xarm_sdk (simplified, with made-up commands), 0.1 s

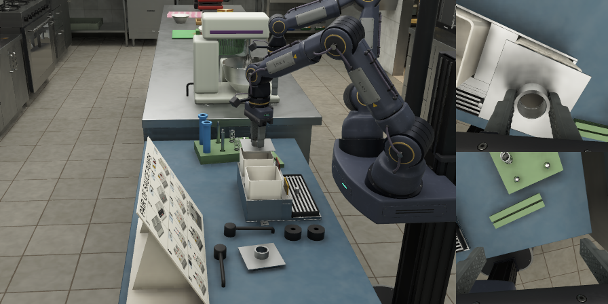R 341 -350 271, 0 0 -100, -17 -99 0, 110. L 439 -64 177, 0 1 -100, 33 -95 -1, 37. Base. Camera 668 1473 820, -8 -91 -40, -100 8 1
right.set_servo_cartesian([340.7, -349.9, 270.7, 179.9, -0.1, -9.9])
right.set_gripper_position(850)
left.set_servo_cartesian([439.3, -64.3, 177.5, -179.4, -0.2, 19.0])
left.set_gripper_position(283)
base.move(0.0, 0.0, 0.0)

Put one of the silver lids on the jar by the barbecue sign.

right.set_servo_cartesian([340.6, -349.5, 270.9, 179.9, -0.1, -9.9])
left.set_servo_cartesian([440.7, -69.1, 177.9, -179.7, -0.4, 19.2])
left.set_gripper_position(187)
